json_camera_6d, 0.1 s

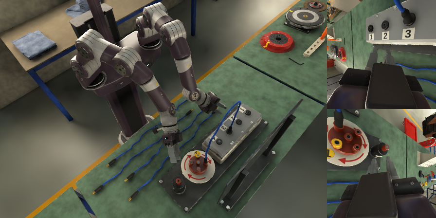R 53 223 944, 17 98 7, -46 14 -88, 27. L 298 -1 1084, 77 31 55, -56 75 36, 24. Base. Camera 1066, -9 -58 -81
{"right": {"position": [0.053, 0.223, 0.944], "rotation": [0.872, -0.114, -0.477, -0.460, 0.144, -0.876], "gripper": 0.027}, "left": {"position": [0.298, -0.001, 1.084], "rotation": [0.304, 0.584, -0.753, -0.559, 0.749, 0.356], "gripper": 0.024}, "base": [0.000, 0.000, 0.000]}

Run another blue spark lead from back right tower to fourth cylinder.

{"right": {"position": [0.010, 0.243, 0.940], "rotation": [0.967, -0.009, -0.256, -0.255, 0.051, -0.966], "gripper": 0.058}, "left": {"position": [0.299, -0.021, 1.102], "rotation": [0.273, 0.749, -0.603, -0.559, 0.634, 0.534], "gripper": 0.058}, "base": [0.000, 0.000, 0.000]}
